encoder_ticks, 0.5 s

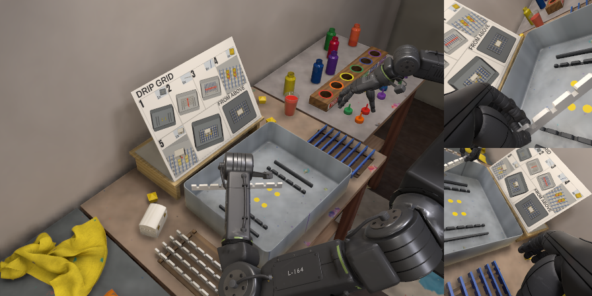R joints -8 76 7 123 78 -60 0, 434 -329 240, 0 0 -100, 86 51 0, 81, tips 13 -10 103, 18 89 104, 3 90 105, -11 90 102, -24 88 86. L joints 40 36 -48 102 49 -67 7, 533 103 149, -1 0 -100, -76 65 1, 2, tips 12 -31 104, 20 -45 106, 5 -46 105, -8 -35 47, -18 -35 43. Torso joints 804. Base. Camera 14 691 1060, 50 -51 -70, -71 -70 0
1962,2911,2128,3443,2936,1365,2043,81,13,-10,103,18,89,104,3,90,105,-11,90,102,-24,88,86,2505,2452,1504,3211,2606,1286,2123,2,12,-31,104,20,-45,106,5,-46,105,-8,-35,47,-18,-35,43,804,0,0,2048

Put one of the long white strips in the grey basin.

1961,2911,2130,3443,2937,1364,2043,81,13,-10,103,18,89,104,3,90,105,-11,90,102,-24,88,86,2519,2254,1445,3104,2299,1208,2460,0,14,-39,102,19,-40,104,5,-42,103,-9,-35,47,-18,-35,42,803,0,0,2048
